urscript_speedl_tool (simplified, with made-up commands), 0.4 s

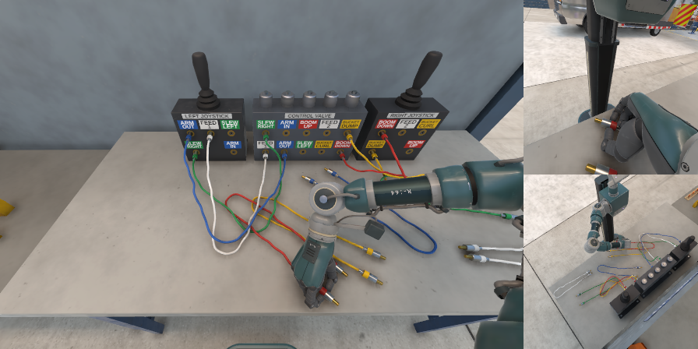R 140 521 113, 33 88 -34, -73 1 -68, 5, tips 18 32 107, 18 61 108, 6 43 74, -10 40 66, -22 39 60. Base. Head 0 47. Camera 519, 0 73 68, 100 0 0

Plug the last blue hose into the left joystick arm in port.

speedl(in_tool([0.000, 0.000, 0.000, 0.00, 0.00, 0.00]), a=5)
rq_move(255)
set_thumb([0.008, 0.057, -0.039])
set_index([0.012, -0.054, -0.042])
set_middle([0.000, 0.000, -0.010])
set_ring([0.000, 0.000, -0.007])
set_little([0.002, 0.000, -0.008])
set_base([0.000, 0.000, 0.000])
set_head([0.00, 0.00])
